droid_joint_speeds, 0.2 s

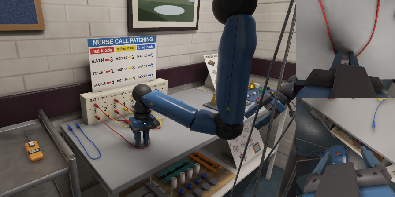R joints -24 -17 129 40 -94 -62, 285 34 882, -6 68 -73, 100 9 0, 94. L joints 72 -10 118 1 -106 -38, 172 492 795, 3 2 -100, 56 -83 0, 25. Torso joints 656. Base. Camera -560 359 1269, 93 14 -35, 15 -99 0

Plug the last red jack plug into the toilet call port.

[-0.01, 0.01, -0.01, 0.00, 0.00, 0.01, 0.00, -0.15, 0.23, -0.02, -0.02, -0.22, 0.28, 0.73, 0.000, -0.001, -0.001, 0.00]
